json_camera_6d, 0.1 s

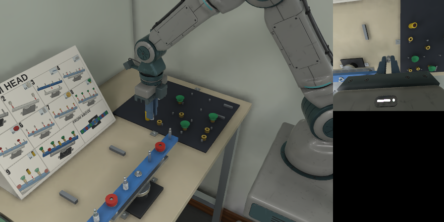R -46 7 1002, -2 80 60, 52 -50 69, 12. Base. Camera 738, 2 -80 -60
{"arm": {"position": [-0.046, 0.007, 1.002], "rotation": [-0.857, -0.322, 0.403, 0.515, -0.505, 0.693], "gripper": 0.012}, "base": [0.000, 0.000, 0.000]}

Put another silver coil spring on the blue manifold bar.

{"arm": {"position": [-0.046, 0.026, 0.944], "rotation": [-0.857, -0.318, 0.405, 0.515, -0.504, 0.694], "gripper": 0.000}, "base": [0.000, 0.000, 0.000]}
